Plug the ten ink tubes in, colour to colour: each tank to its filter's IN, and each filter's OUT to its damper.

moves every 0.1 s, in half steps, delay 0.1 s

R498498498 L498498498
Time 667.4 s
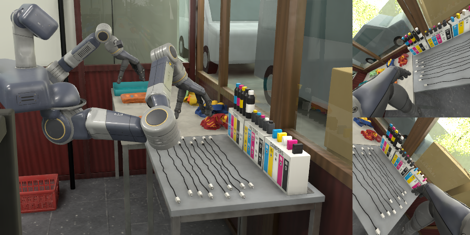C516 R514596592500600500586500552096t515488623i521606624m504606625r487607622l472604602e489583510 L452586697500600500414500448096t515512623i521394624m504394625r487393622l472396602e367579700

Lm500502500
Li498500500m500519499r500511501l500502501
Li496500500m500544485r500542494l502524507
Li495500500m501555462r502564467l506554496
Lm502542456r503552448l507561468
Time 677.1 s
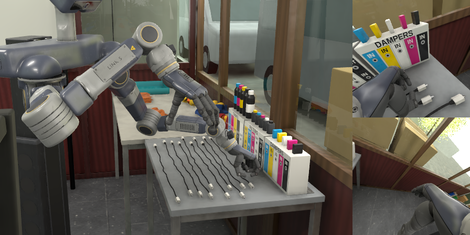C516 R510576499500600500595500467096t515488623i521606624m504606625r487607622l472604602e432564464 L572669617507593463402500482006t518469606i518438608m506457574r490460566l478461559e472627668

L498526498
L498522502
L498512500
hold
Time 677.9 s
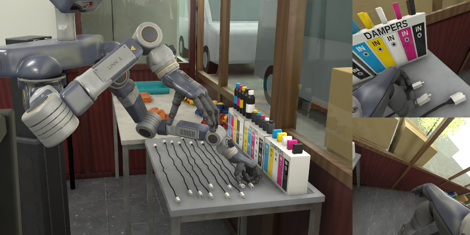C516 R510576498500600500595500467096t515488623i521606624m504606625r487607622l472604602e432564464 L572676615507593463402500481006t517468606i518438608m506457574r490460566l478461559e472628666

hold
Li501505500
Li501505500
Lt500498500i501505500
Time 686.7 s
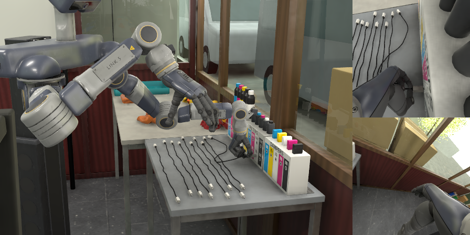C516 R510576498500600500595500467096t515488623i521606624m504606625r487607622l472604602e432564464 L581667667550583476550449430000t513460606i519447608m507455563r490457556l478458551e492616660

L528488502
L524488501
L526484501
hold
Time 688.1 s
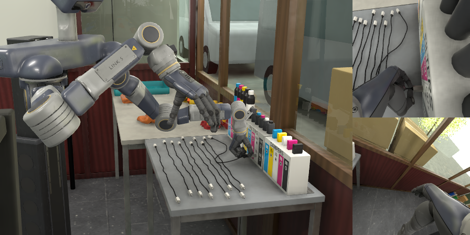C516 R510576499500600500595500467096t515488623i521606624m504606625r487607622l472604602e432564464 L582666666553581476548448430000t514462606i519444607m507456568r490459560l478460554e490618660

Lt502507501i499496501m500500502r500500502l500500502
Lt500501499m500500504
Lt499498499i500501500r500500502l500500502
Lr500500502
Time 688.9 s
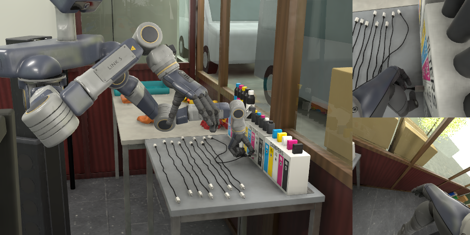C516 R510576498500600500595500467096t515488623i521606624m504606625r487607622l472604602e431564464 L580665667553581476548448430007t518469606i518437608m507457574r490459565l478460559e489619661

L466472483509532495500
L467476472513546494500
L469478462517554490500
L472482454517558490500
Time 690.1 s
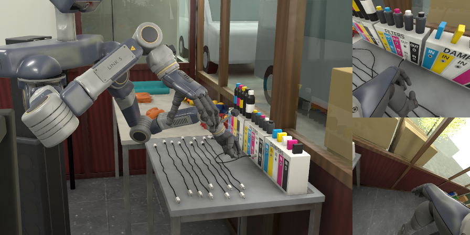C516 R510576498500600500595500467096t515488623i521606624m504606625r487607622l472604602e432564464 L564657636529585456446476419007t518468606i518437608m507457574r490460566l479461560e464633664

L495516445517558490500e493500507
L496520453515558490500e496496512
L499522462515556490500e502490516
L500520472515548492500e506488519
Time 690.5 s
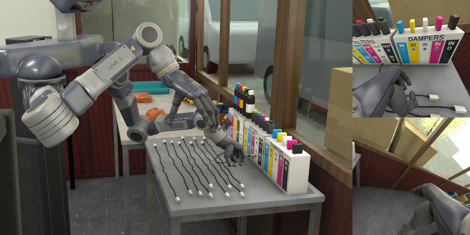C516 R510576498500600500595500467096t515488623i521606624m504606625r487607622l472604602e432564464 L562661624516589458415491448007t518468606i518437608m507457574r490460566l479461560e462633666

L500518482511540493500e508488517
L501516490507528495500e506490515
L501512496504518497500
L500508500
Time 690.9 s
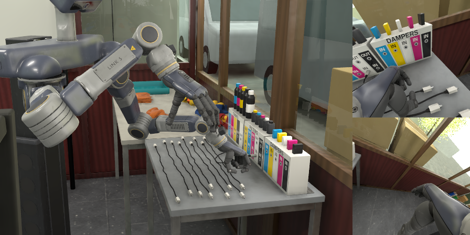C516 R510576498500600500595500467096t515488623i521606624m504606625r487607622l472604602e432564464 L563666619508592462403499476007t518468606i518437608m507457574r490460566l479461560e463630669

L500504502
L498502500500500500500
hold
hold
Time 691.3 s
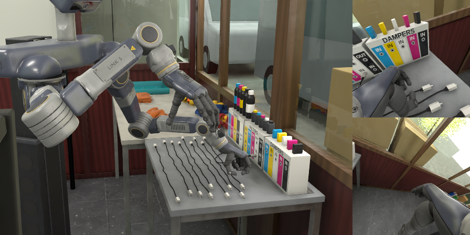C516 R510576498500600500595500467096t515488623i521606624m504606625r487607622l472604602e432564464 L563667619508593463402500479007t518468606i518437608m507457574r490460566l479461560e463630670

hold
L500502486500502500500
L501508474500504500500
L502514472500504500500
L501522478500504498500
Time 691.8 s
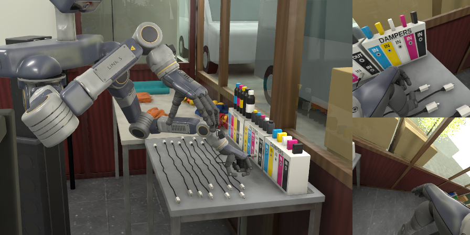C516 R510576498500600500595500467096t515488623i521606624m504606625r487607622l472604602e432564464 L563668616507593463402500481007t518468606i518437608m507457574r490460566l479461560e465630669

L500526486500504498500
L499526494t500497500i501504500
L498522498t500496500i501505500
L498516500
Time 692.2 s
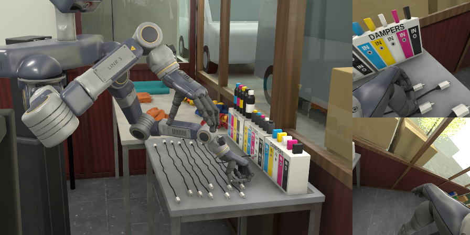C516 R510576498500600500595500467096t515488623i521606624m504606625r487607622l472604602e432564464 L564674613506593463401500483006t518468606i518438608m507457574r490460566l479461560e465631667

L498508502t500497500i500505500
Li500505500
Li500505500
Lt500498498i501504498
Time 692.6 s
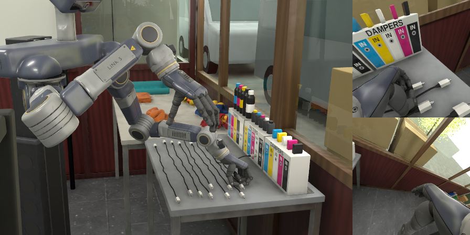C516 R510576498500600500595500467096t515488623i521606624m504606625r487607622l472604602e432564464 L563676613507593463401500483000t518464607i518443608m507457574r490460566l479461560e465632666

Lt501487492i503513491m500500497r500500498l500499498
Lt503477485i505521484r500500497l501500497
Lt503476483i505521483m500500497l501500497
L498498500i505521485m500500497r500500497l501500497
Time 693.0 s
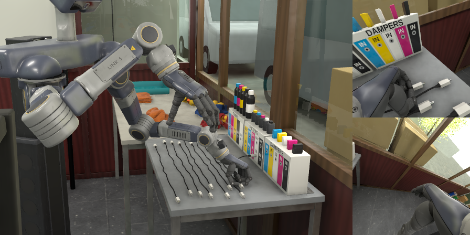C516 R510576498500600500595500467096t515488623i521606624m504606625r487607622l472604602e432564464 L563676613506593463401500483000t518463605i519447606m507457573r490459565l479461559e465632666

L498496500m500500497r500500497
L500480500t504477484m500500497l500500498
L502462502500496500500t504476483i505522483m500500497r500499497l500500498e513490510
L503444508500480502500t503479486i504519486m500500497l500499498e514492504
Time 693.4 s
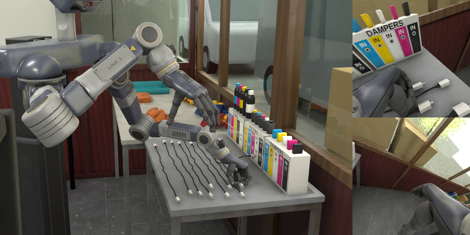C516 R510576498500600500595500467096t515488623i521606624m504606625r487607622l472604602e432564464 L564674613507593463401500483000t518462605i519447607m507456569r490460561l479461555e465631666

L502430516498462504500t503483490i504516490m500500497r500499497l500499498e511500491
L500424528496450501500t502487493i503513493m500500497r500499497l500499498e514502486
L497428538496444501500t502484491i503515491m500500497l500499498e518498486
L498438548498440504500t503481488i504517488m500499498r500499498e524494489
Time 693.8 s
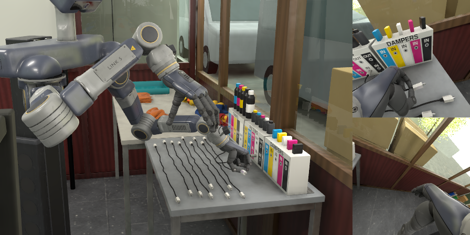C516 R510576498500600500595500467096t515488623i521606624m504606625r487607622l472604602e432564464 L565660616514592464409498459000t517462606i519447608m507456565r490459558l478460553e467631666

L497452556498438504500t504478485i505519485r500499499l500499499e528492489
L498468560498440504500t504476483i505521483e525492491
L498480564496440503500t505475481i506523481e525492491
L499494566496440503500t504476483i505522483r500499500e526492489
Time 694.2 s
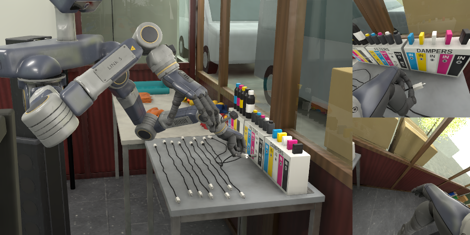C516 R510576498500600500595500467096t515488623i521606624m504606625r487607622l472604602e432564464 L565650628527592471436495423000t517462606i519447608m507455563r490458556l478458551e472630663

L504506565498440504500t504479485i505520485m500499499e526490489
L508518562498440504500t503481487i504518487r499499499e530488486
L511528558498440504500t503485491i503514491l500499499e532488484
L515538552498440504500t503488493i503512493e539484479
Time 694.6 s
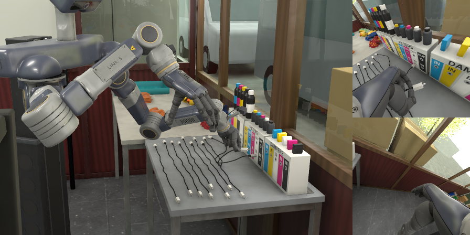C516 R510576498500600500595500467096t515488623i521606624m504606625r487607622l472604602e432564464 L566651643536592483477491403000t517462606i519447608m507455562r490457556l478458551e477628661

L521546543498442502500e544478475
L524546531498448502500t503486492i503513492l501500500
L521540521498458502500i503513491
L519534512498476500500t503483489i504516489m500500501r500500501
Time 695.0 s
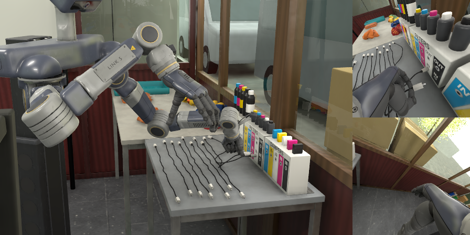C516 R510576498500600500595500467096t515488623i521606624m504606625r487607622l472604602e431564464 L570659652538592496515489402000t517462606i519447608m507454562r489457555l478457550e485624656

L515526508t503483490i504515490
L507514505t502487492i502512492
L502506502i503512492
hold
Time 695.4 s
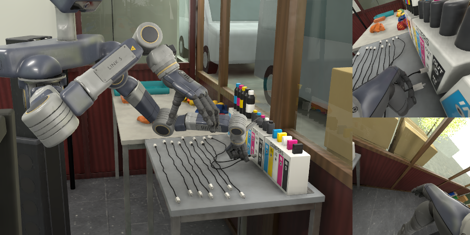C516 R510576498500600500595500467096t515488623i521606624m504606625r487607622l472604602e431564464 L575667655538593500530488405000t517462606i519447608m507455563r490457556l478458550e489622653

hold
hold
L513504506499498510500
L527508510496496516500
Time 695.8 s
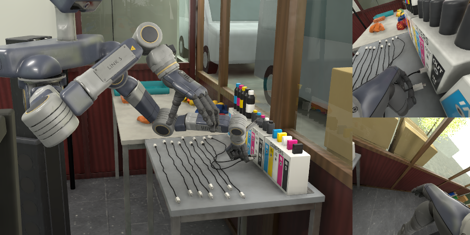C516 R510576498500600500595500467096t515488623i521606624m504606625r487607622l472604602e431564464 L575667655538593500530488405000t517462606i519447608m507454563r490457556l478458550e489622653

L525502507497498510500t503485492i503513491l500501501
L516500504t503483490i503516489
L512496504500500500500i503515490
L510494501t503487492i503512492m500500499r500500499
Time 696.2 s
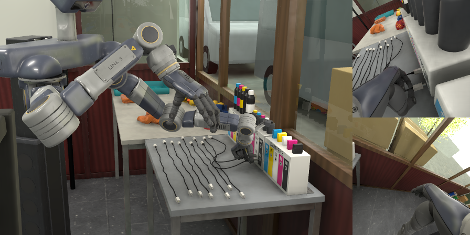C516 R510576498500600500595500467096t515488623i521606624m504606625r487607622l472604602e431564464 L580668656531595499532489406000t517462606i519447608m507454563r490457556l478458551e497615650

L512492500501500494500t503487493i502512492
L514490500502500486500t503484491i503515490
L514490502t504482489i504517488
Lt504480487i504519486m500500501
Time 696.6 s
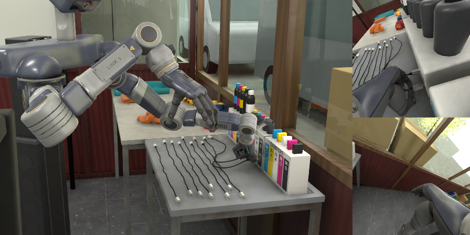C516 R510576498500600500595500467096t515488623i521606624m504606625r487607622l472604602e431564464 L582667656534594500533488406000t516462606i519447608m507454562r490457556l478459551e497615649

Lt505478484i505521483
Lt506476482i506523481
Lt506475481i506524480
L510494501501500496500
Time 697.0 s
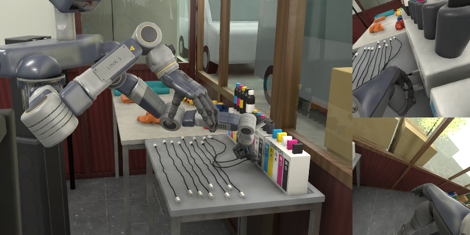C516 R510576498500600500595500467096t515488623i521606624m504606625r487607622l472604602e432564464 L582667657535594500533488406000t516462606i519447608m507455563r490457556l478459551e497615649

L512492504501500494500
L516492504501500492500
L518492502501500490500
L522492501502502488500
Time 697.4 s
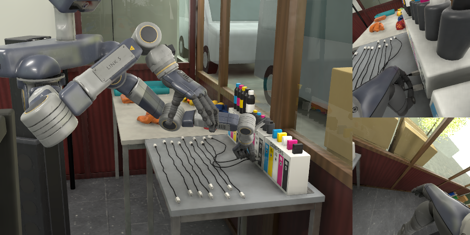C516 R510576498500600500595500467096t515488623i521606624m504606625r487607622l472604602e432564464 L582667657538593501534487407000t515461606i519447608m507455563r490457556l478459551e497615649

L526490501502502488500
L528488500
L526488499503502494500
L530486502
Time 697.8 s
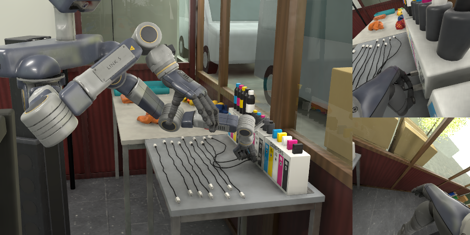C516 R510576498500600500595500467096t515488623i521606624m504606625r487607622l472604602e432564464 L583668657541591502534487407000t515461606i519447608m507454563r490457556l478459551e496616649

L532486502
hold
L532486504
hold
hold
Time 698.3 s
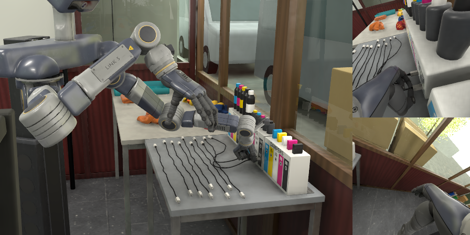C516 R509576498500600500595500467096t515488623i521606624m504606625r487607622l472604602e432564464 L584668657541591503534488407000t515461606i519446608m507454563r490457556l478459551e497615648

L512488502
L496490501
L492490501t505482488i504518487m500500502r500501502l501500501
Lt503496495i501503495m499502507r500502506l501501503
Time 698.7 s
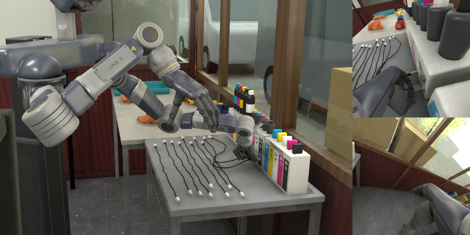C516 R511576498499600500595501467096t515488623i521606624m504606625r487607622l472604602e432564464 L583667657543590502533487406000t515461607i519447608m507454563r490457556l478459551e495617650

L494490499t502506500i499492499m499501507r501503507l501503506
Lt502508501i499490499m500501504r500502507l501502507
Lt502509502i499491501m500500502
Lt500504500i499496501m500500502
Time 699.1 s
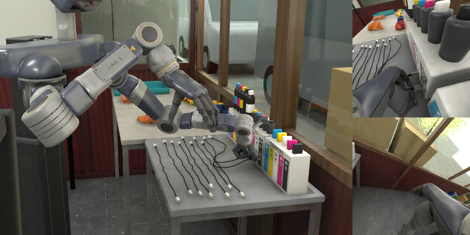C516 R510576498500600500595500467096t515488623i521606624m504606625r487607622l472604602e431564464 L583666657543590502532487406005t517467607i518439607m506456570r490460564l479461558e494618650

Lm500500505r500500502l500500501
Lt500499499i500501500m500500502
Lm500500502
L496496499m500500501
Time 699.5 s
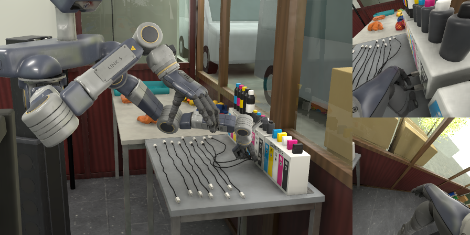C516 R510576498500600500595500467096t515488623i521606624m504606625r487607622l472604602e431564464 L583666657543590502532487406008t517469606i518436608m506456573r490460566l479461559e494618650

L484484496
L473472490500502500500
L465468477500518500500e471522524
L462466465502538498500
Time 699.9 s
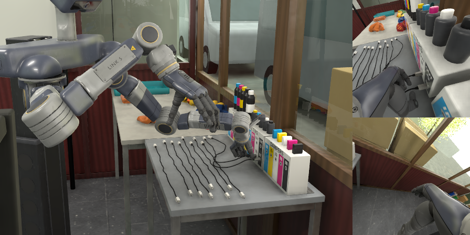C516 R510576498500600500595500467096t515488623i521606624m504606625r487607622l472604602e431564464 L580663656543590502531487406007t518469606i518437608m506456574r490460566l479461559e492620652

L456470448506554499500
L456474432506562499500
L460482418506566499500e450528514
L463488409506568499500e456522510
